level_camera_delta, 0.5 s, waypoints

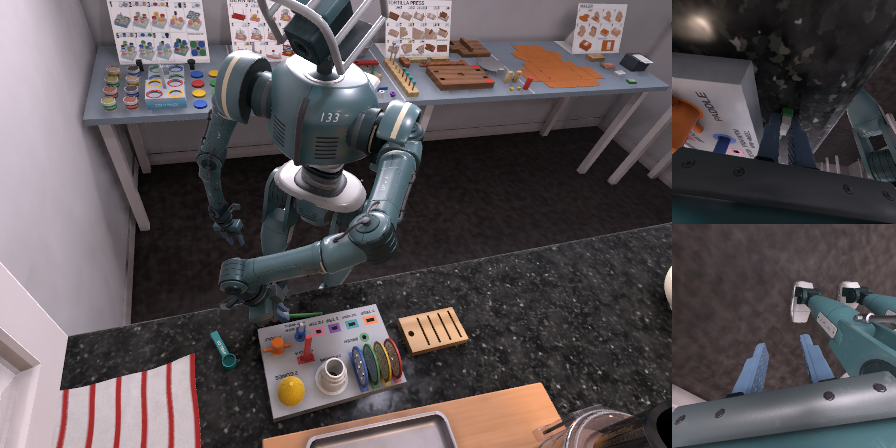R -273 1335 1042, 27 96 -3, 95 -28 -17, 40. L -29 882 470, 49 87 7, -14 -1 99, 11. Base. Camera 1814, 9 74 66, 99 -12 0

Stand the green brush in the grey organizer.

L494331479452468503496 B500500500
